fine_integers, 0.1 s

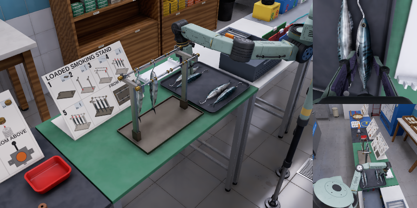R 732 208 28, -20 6 -98, 94 -25 -21, 39. Base. Camera 126 1550 947, 41 -68 -61, -87 -50 -2
73226,20763,2848,-23507,-18028,1879,3863,0,0,0

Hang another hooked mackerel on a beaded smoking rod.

73249,20782,3030,-23532,-18039,1873,3406,1,12,0
